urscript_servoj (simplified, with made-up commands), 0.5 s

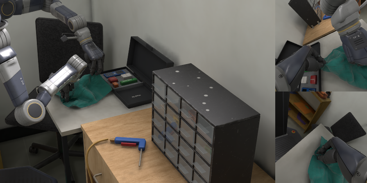R joints 42 34 -80 99 68 -87 -65, 330 -22 -4, 0 0 -100, -38 92 0, 0, tips 14 36 126, 23 48 125, 7 49 126, -10 40 64, -21 39 57. L joints 39 79 -97 101 71 -48 11, 466 31 88, 0 0 -100, -56 83 0, 0, tips 12 -45 124, 23 -46 124, 6 -59 124, -10 -42 60, -22 -40 55. Torso joints 552. Base. Camera 314 -1838 996, 17 86 -48, 98 -19 0
right: servoj([0.7334, 0.5880, -1.4042, 1.7277, 1.1833, -1.5186, -1.1289])
right: rq_move(255)
right: set_thumb([0.014, 0.036, 0.126])
right: set_index([0.023, 0.048, 0.125])
right: set_middle([0.007, 0.049, 0.126])
right: set_ring([-0.010, 0.040, 0.064])
right: set_little([-0.021, 0.039, 0.057])
left: servoj([0.6757, 1.3767, -1.7009, 1.7673, 1.2365, -0.8448, 0.1902])
left: rq_move(255)
left: set_thumb([0.012, -0.045, 0.124])
left: set_index([0.023, -0.046, 0.124])
left: set_middle([0.006, -0.059, 0.124])
left: set_ring([-0.010, -0.042, 0.060])
left: set_little([-0.022, -0.040, 0.055])
set_torso([0.552])
set_base([0.000, 0.000, 0.0000])

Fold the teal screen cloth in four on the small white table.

right: servoj([0.7053, 0.6285, -1.3500, 1.7808, 1.2265, -1.5666, -1.0655])
right: set_thumb([0.016, 0.052, 0.121])
right: set_index([0.022, 0.044, 0.124])
right: set_middle([0.006, 0.043, 0.123])
right: set_ring([-0.010, 0.040, 0.059])
right: set_little([-0.021, 0.039, 0.053])
left: servoj([0.6212, 1.4032, -1.6500, 1.7078, 1.3638, -0.8706, 0.0469])
left: set_thumb([0.015, -0.048, 0.122])
left: set_index([0.023, -0.045, 0.124])
left: set_middle([0.006, -0.058, 0.124])
left: set_little([-0.021, -0.040, 0.055])
set_base([0.000, 0.000, 0.0001])
